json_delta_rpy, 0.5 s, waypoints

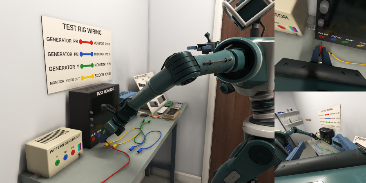R 380 -169 466, 28 96 -7, 96 -28 0, 110. L 485 533 50, 60 18 -78, 28 -96 0, 11. Base. Camera -155 1065 427, 63 -75 -19, -77 -64 1

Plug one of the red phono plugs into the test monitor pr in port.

{"right": {"position": {"x": 0.2, "y": 0.1, "z": -0.3}}, "left": {"position": {"x": 10.1, "y": 5.8, "z": 0.6}, "grip": 0.00}, "base": {"forward": 0.0, "left": 0.1, "turn_left": 0.0}}
